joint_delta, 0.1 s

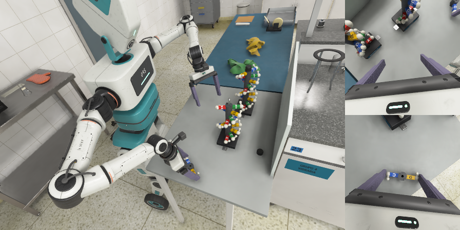R joints 88 76 -112 135 -119 53 29, 378 -232 19, 31 24 -92, 61 -79 0, 116. L joints 103 55 -105 129 -97 65 31, 405 145 110, 23 -23 -95, -71 -71 0, 128. Torso joints 383. Base. Camera 575 -639 780, -34 65 -68, 94 29 -20

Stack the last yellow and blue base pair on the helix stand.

R521502488504510503499491 L499500500500499499500500 B500500500
